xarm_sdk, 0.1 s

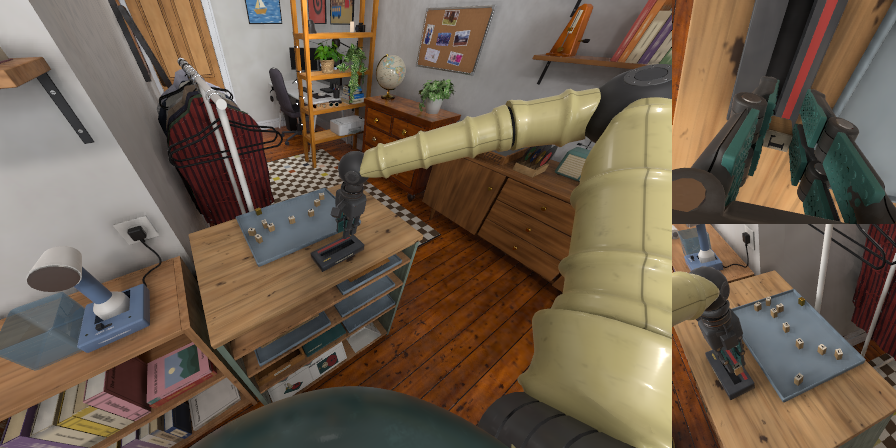R 671 -204 97, 11 3 -99, 92 37 11, 21. Camera 131 -23 612, 73 -20 -66, -26 -97 0
arm.set_servo_cartesian([671.3, -203.9, 96.8, 173.5, 0.6, 111.9])
arm.set_gripper_position(157)

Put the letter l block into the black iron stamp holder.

arm.set_servo_cartesian([664.5, -201.7, 83.9, 173.1, 0.5, 109.2])
arm.set_gripper_position(0)
